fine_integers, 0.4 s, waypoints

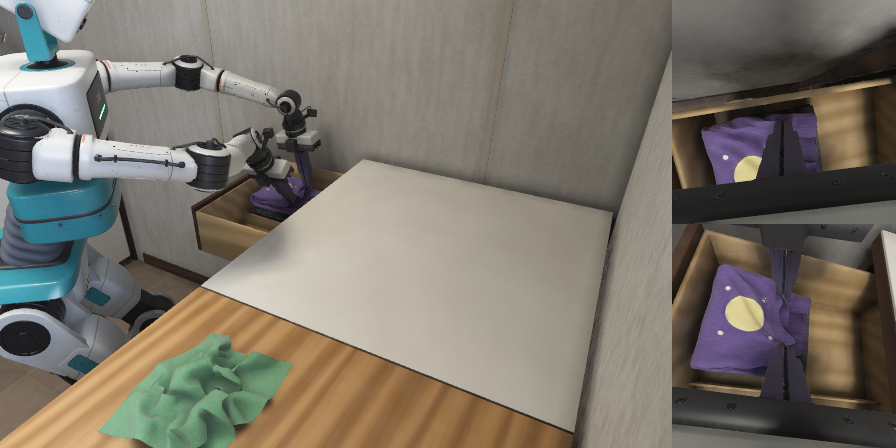R 574 143 734, 45 31 -83, 69 -72 11, 3. L 649 236 732, 18 -2 -98, 68 -72 14, 2. Base. Camera 341 -1152 1417, 24 83 -51, 96 -28 -1
57392,14335,73382,-26750,-11261,-8524,304,64922,23573,73246,28245,11469,2454,242,0,0,0

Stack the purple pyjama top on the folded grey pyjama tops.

57538,13801,73471,-26751,-11266,-8525,0,65282,22925,73355,28242,11468,2457,0,7,-3,-1
